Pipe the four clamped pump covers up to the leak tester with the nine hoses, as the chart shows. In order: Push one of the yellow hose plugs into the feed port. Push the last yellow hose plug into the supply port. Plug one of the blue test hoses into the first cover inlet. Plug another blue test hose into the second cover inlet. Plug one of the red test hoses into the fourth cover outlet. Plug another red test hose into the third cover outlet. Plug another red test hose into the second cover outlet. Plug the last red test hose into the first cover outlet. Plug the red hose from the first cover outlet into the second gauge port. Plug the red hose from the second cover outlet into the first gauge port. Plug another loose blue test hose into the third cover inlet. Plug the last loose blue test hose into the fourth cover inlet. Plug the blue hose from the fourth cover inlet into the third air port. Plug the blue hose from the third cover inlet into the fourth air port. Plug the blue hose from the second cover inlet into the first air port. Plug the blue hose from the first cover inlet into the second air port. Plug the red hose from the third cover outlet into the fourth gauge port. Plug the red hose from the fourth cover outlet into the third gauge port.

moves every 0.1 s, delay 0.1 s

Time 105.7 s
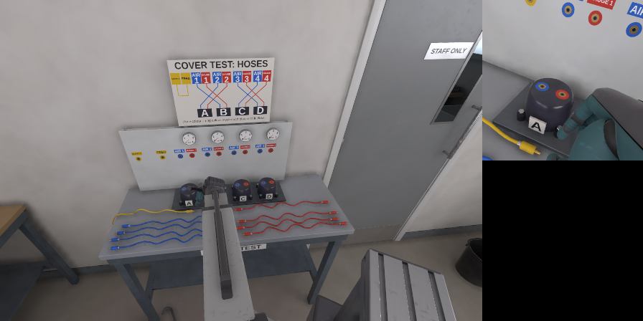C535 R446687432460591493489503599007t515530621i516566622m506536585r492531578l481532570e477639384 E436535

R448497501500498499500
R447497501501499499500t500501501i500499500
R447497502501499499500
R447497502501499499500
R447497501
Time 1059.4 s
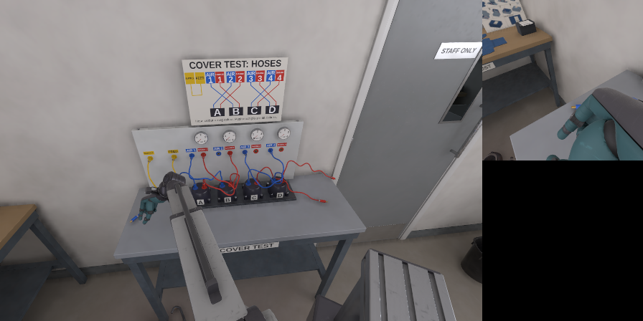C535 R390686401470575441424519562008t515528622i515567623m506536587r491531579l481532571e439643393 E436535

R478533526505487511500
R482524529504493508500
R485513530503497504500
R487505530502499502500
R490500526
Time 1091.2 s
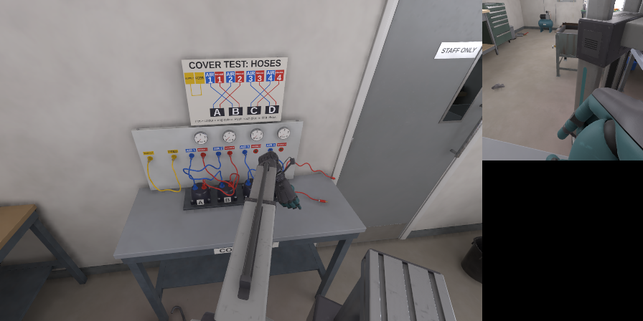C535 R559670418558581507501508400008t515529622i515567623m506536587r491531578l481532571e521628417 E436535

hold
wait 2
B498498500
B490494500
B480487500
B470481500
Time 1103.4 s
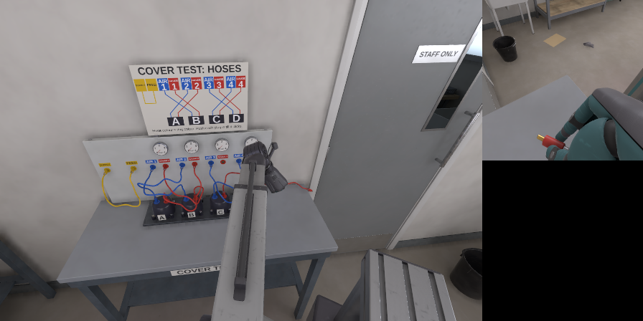C535 R533653424511581558568537436000t519538622i516560622m507533570r493529564l483529566e503608386 E436535

R474484519505477497500
R473495527502477497500
R472503533500476497500
R473506535500476496500
R475508534501478495500
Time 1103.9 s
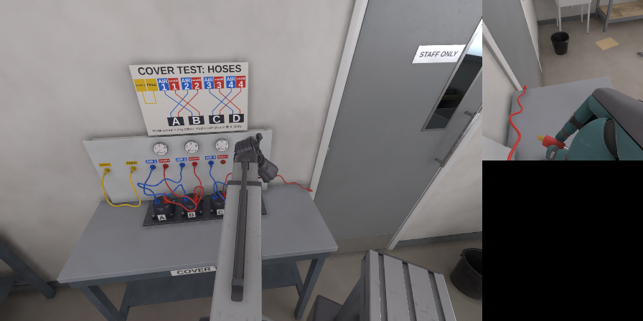C535 R519646436488577563589536472000t519538622i516560622m507533570r493529564l483529566e497604385 E436535

R477509533501480496500
R483510531500483496500
R490511529500485496500
R494511524500488496500
R497510519500492497500
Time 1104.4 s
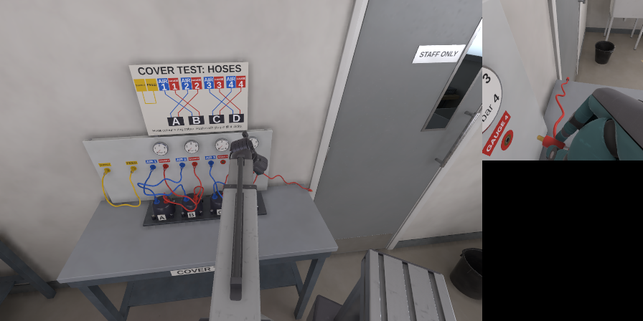C535 R509651451474578557596529503000t519538622i516560622m507533570r493529564l483529566e494609395 E436535

R498506511500496498500
hold
hold
hold
R499499500501498499500
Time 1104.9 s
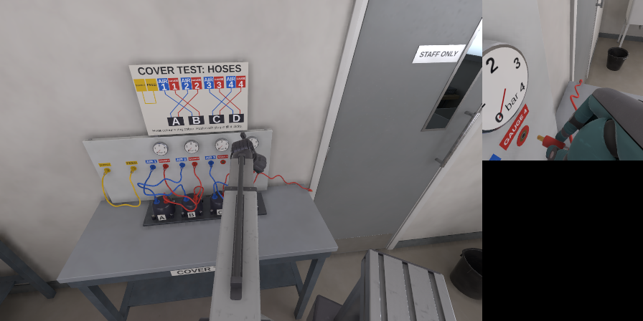C535 R508654457472579554596526513000t519538622i516560622m507533570r493529564l483529566e495611399 E436535

R499500500503496498500
R499500500503495498500
R498500500503495498500
R498500500503495497500
R498500500504496497500
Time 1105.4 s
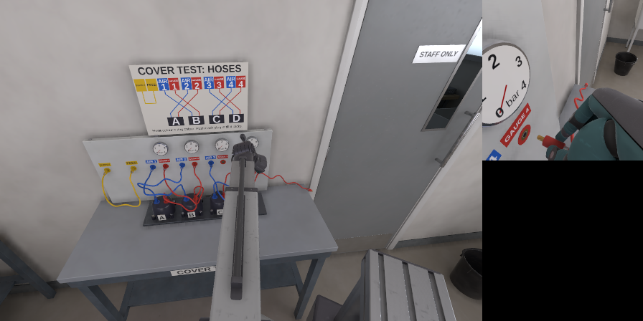C535 R508654458470578555595523520000t519538622i516560622m507533570r493529564l483529566e496613397 E436535

R498499500503496497500
R498499500503496497500
hold
hold
hold
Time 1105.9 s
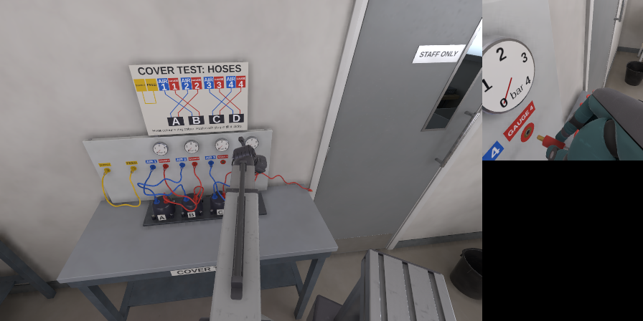C535 R508654458470577557595517527000t519538622i516560622m507533570r493529564l483529566e496615394 E436535

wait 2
R499500500
hold
R498500500
R498500500
hold
R499500501
R498499505499500500500
R497499509498500500500
R497499510
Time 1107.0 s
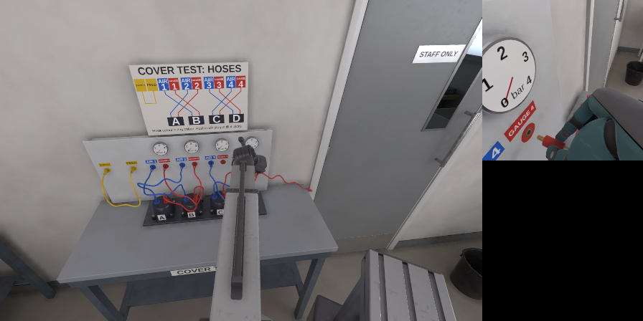C535 R508654458470577557595517527000t519538622i516560622m507533570r493529564l483529566e496615395 E436535

R498500509
R498500507
R498499505
hold
hold
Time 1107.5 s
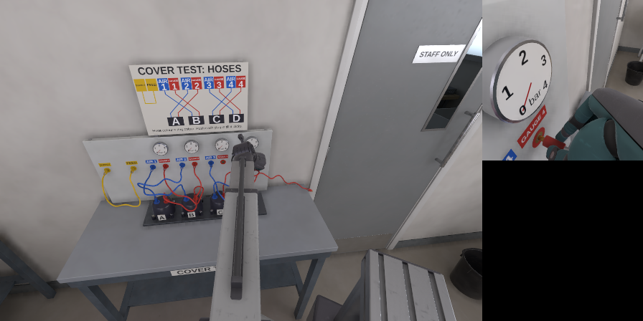C535 R507654463470577555595518527000t518538622i516560622m507533570r493529564l483529566e495614400 E436535

hold
R498500503
R498500504
R498500504
hold
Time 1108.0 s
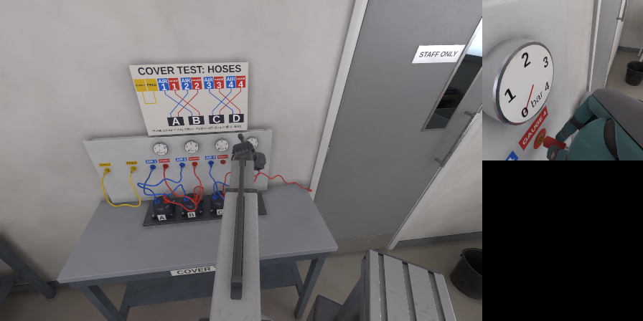C535 R507654464470578555595518527000t517538622i516560622m507533570r493529564l483529566e495614401 E436535

hold
hold
R497501503
R496501504
hold
R497500505
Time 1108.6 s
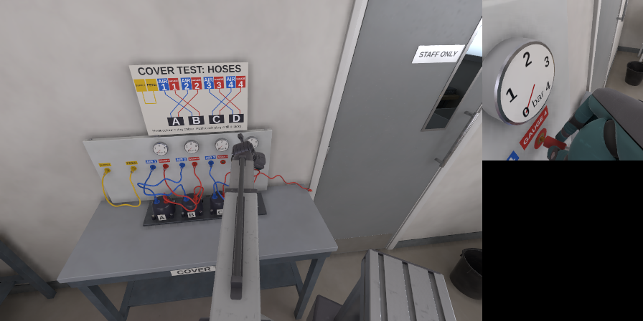C535 R507654464470578555595518527000t517538622i516560622m507533570r493529564l483529566e495614401 E436535

R497501506
hold
R497500504500500500500
hold
hold
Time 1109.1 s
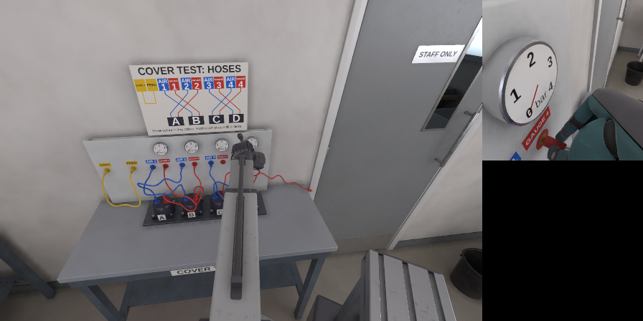C535 R506654465470578555595518527000t517538622i516560622m507533570r493529564l483529566e495614402 E436535

Rt499500499i501498499m499503513r499501510l499504505
Rt498492500i500504501
R498501503t498487500i499507501
Rt499486500i499507501m500502507l501501501
Rt500494500i499506500m500501505r499501503
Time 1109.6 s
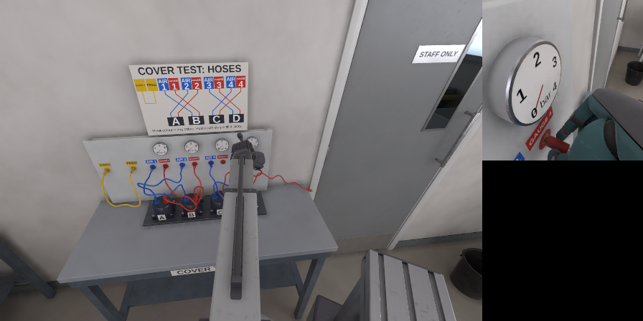C535 R506654465470578555595518527000t515535622i516563622m506535581r492530572l481532571e495614402 E436535

Rt501500500i499501500r499501503
Rt500503500i500499500
Rt500502500i500498500r500501503
R499499499
Rr500500502
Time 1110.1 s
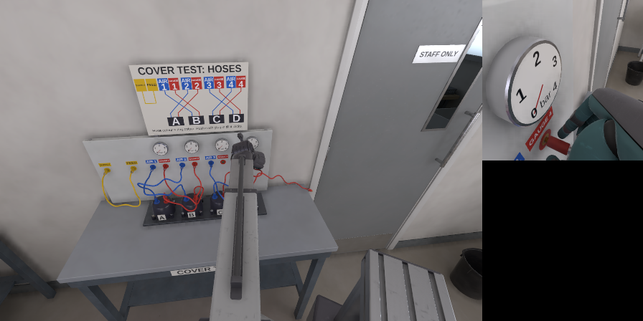C535 R506654465470578555595518527009t515528622i515568623m506536587r491531577l481532571e495614402 E436535

R499499498
R499497498
R500493497
R501488496
R502484494
